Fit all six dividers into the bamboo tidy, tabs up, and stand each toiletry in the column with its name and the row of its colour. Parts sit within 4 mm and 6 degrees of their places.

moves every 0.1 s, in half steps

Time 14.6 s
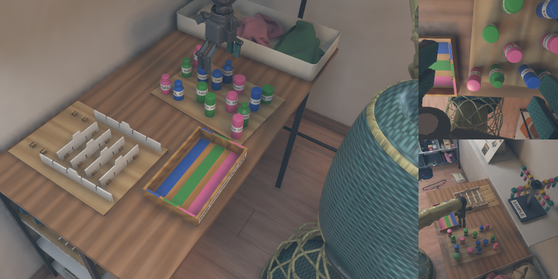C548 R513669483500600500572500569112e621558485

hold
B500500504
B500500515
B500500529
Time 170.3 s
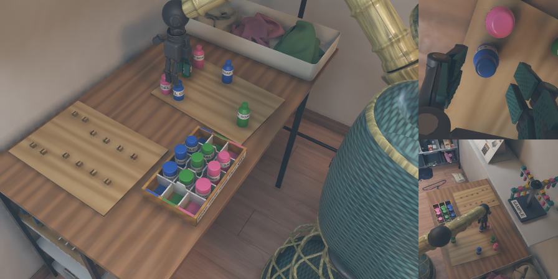C548 R479703510500600500552500586060e587591510

R501516493
R501526496e493512507
R500530500
R500526500
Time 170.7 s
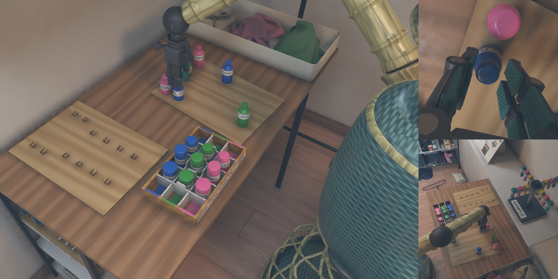C548 R479709509500600500551500586036e585593511

R501516499
R500506497
hold
R500500500
R500500500500500500487
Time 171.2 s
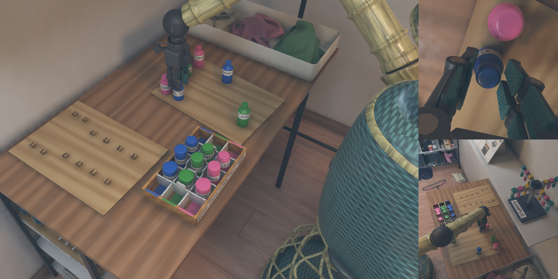C548 R479711509500600500551500586036e584594511

hold
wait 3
R500500500500500500496
hold
hold
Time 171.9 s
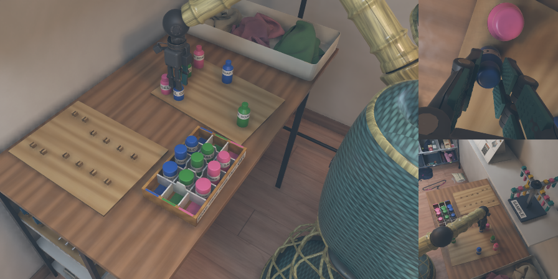C548 R479710509500600500551500586026e584594511

R500486500
R503472494
R513464469
R524464440e521462478
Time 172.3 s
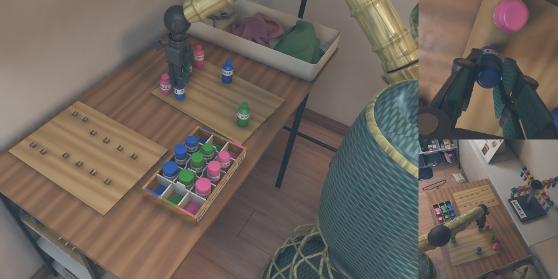C548 R481705505500600500552500586026e586591509

R530466419e520456470
R536468407e520454464
R537470403e519452460
R538470404e519456460
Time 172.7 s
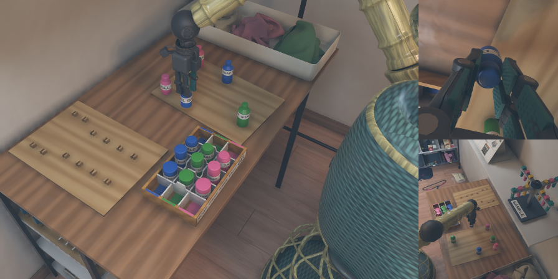C548 R489698485500600500552500586026e591580501

R538470404e519458457
R538472404e519460457
R536472404e516462457
R534472411e516466460
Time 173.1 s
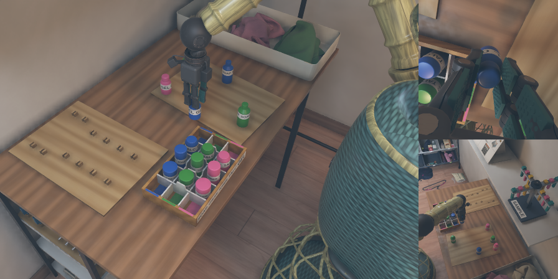C548 R496692464500600500552500586026e595571491

R529476423e515472464
R524482440e511480471
R514488459e508488483
R509492476e505494491
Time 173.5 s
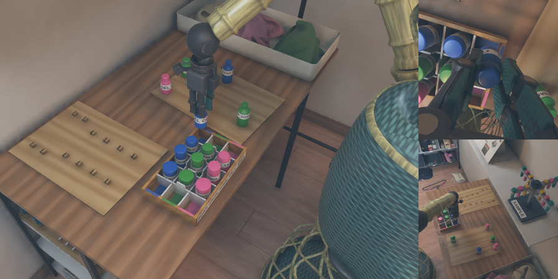C548 R501689452500600500552500586026e597566484

hold
hold
hold
R501510499
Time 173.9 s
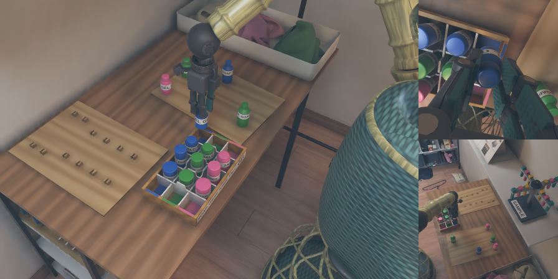C548 R501689452500600500552500586026e597566484

R503524497
R500544497
R500558497501498499500
R501562499e466518495
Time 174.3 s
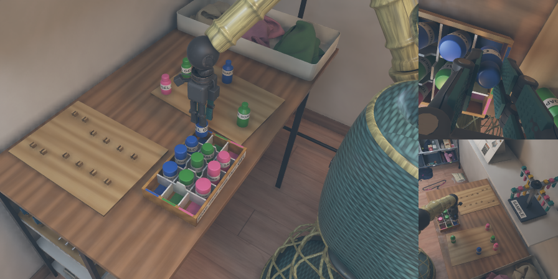C548 R501699451501600500551499586026e593568483

R500558500e469520501
R500548500e476516499
R500536500e482512496
R500524500e487508499
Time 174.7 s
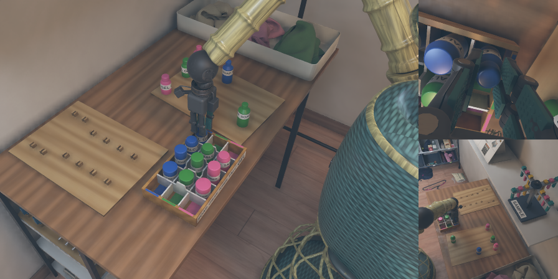C548 R501709451501600500551499586026e587572483

R500514500
R500506500
hold
hold
R501500499500500500510
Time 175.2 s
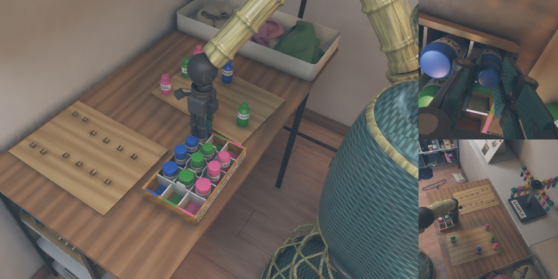C548 R501710451501600500551499586026e586572483

R501500499500500500506
hold
hold
R500498500
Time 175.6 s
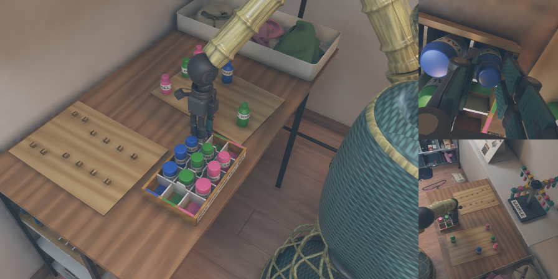C548 R502710451501600500551499586032e586572483

R500486500
R499470504
R488456524
R474452547500500500528
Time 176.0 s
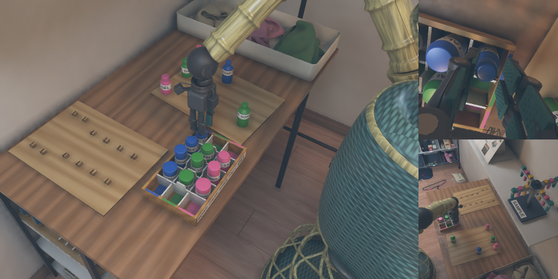C548 R501704453501600500551499586032e589571484

R461470573e508518544
R451494589e494534552
R447504596e486538550
R447504596e486538544
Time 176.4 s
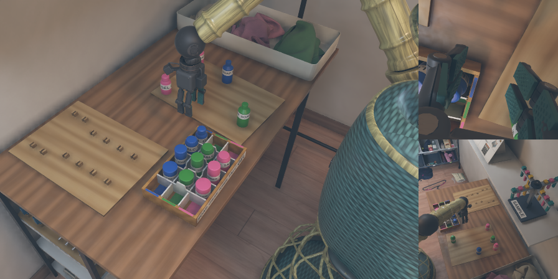C548 R491701471501600500551500586060e588577494

R449504595e486540541
R449506595e483542539
R447506596e483542536
R449504595e480544533
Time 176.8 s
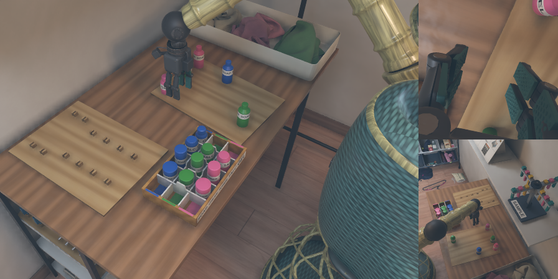C548 R480702492501600500551500586060e585586503

R450504593500502503500e480546530
R451504589e478546526
R458504576501500501500e479542519
R466502559e482532513
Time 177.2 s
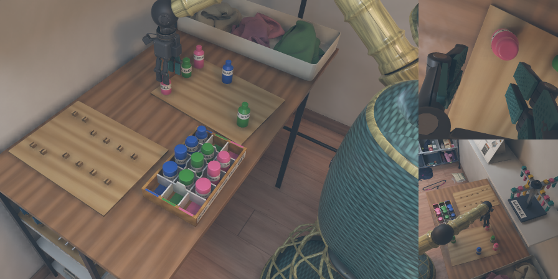C548 R470703512501600499551500586060e580597509

R478500537e487522507
R488500522
R495500509
R497498503
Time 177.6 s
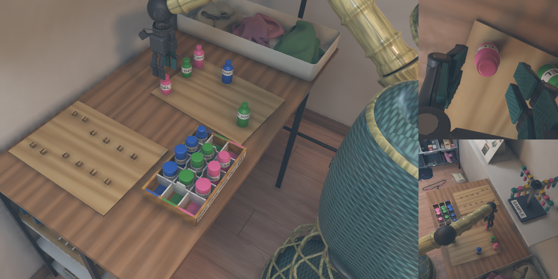C548 R467703518500600500551500586060e578600511

hold
hold
R500508497500500500477
R501518496
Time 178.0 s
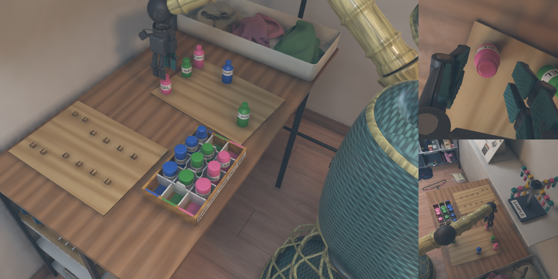C548 R467704517500600500551500586046e578600511

R501528496
R501530499
R500524500
R500516500
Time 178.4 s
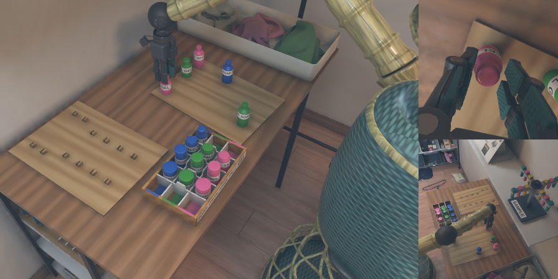C548 R467710517500600500551500586037e577602511

hold
hold
R500500500500500500486
hold
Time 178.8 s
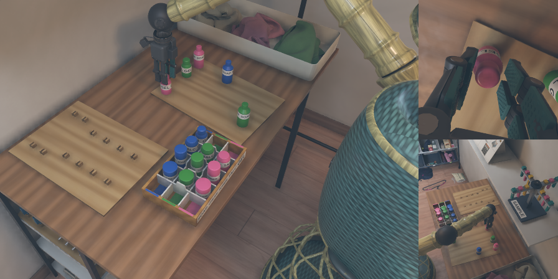C548 R467710517500600500551500586032e576603511

hold
hold
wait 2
R501486499
R503474494
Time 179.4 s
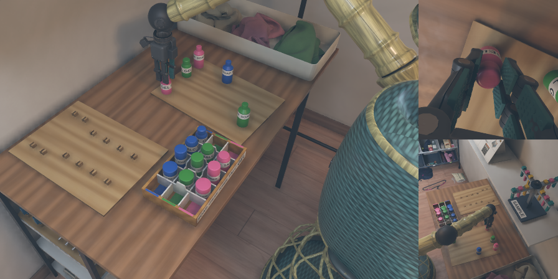C548 R467710517500600500551500586026e577602511

R518466475e523470497
R535466451e532454492
R551468432e538444483
R557474422e539442479
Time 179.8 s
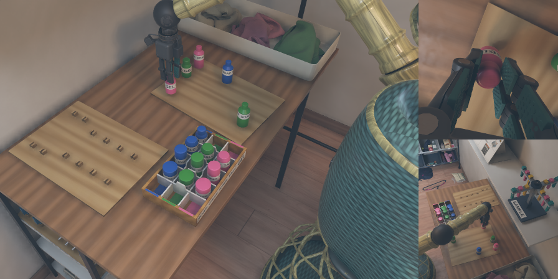C548 R474703508500600500551500586026e583593509

R560476419e540442478
R562476421e540444475
R563476419e540448472
R561476418e539450471
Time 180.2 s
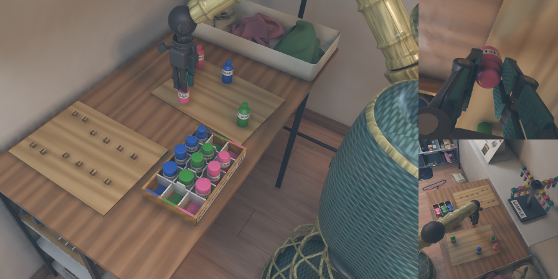C548 R487698490499600500551500586026e591581502

R561476418e537452469
R560476419e536454468
R561476418e537456466
R561474418e537458466
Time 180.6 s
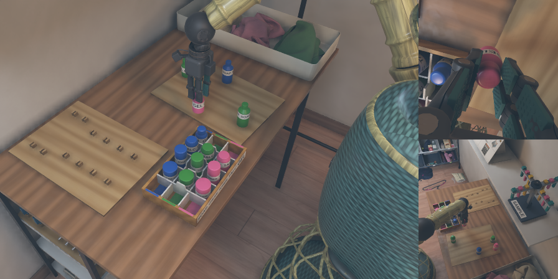C548 R500693473500600500551500586026e599570495

R561476418e536460465
R560476419e536462465
R560476419e537464464
R560476419e536466462
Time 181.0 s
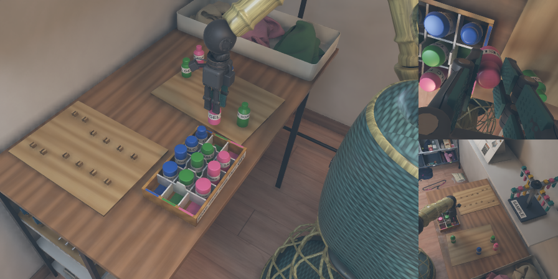C548 R513688455500600500551500586026e607561486

R559476421e534468464
R555480425e532472467
R544498442e516482471
R530516460e501492479
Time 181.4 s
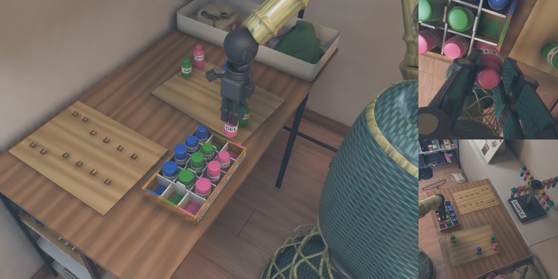C548 R525684439500600500551500586026e613555478

R514522480e490500490
R504520493e489504497
R500510497e493504502
hold
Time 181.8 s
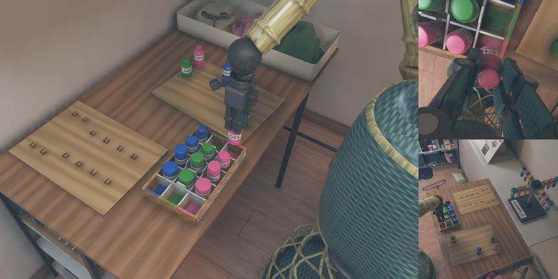C548 R527689437500600500551500586026e612555476

hold
hold
R500510500
R500524500
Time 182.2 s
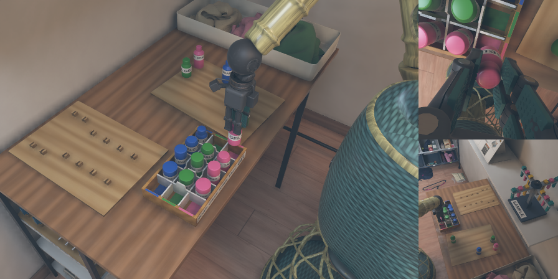C548 R527690437500600500551500586026e611555476

R497544500
R497558500503500500500
R499564499e456514486
R501558499e459516491
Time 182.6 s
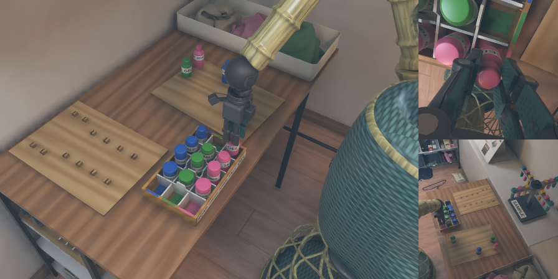C548 R526702436501600501551499586026e603558473

R501546501e467514491
R500534500e476510491
R499522499e484506493
R500516500e489504495
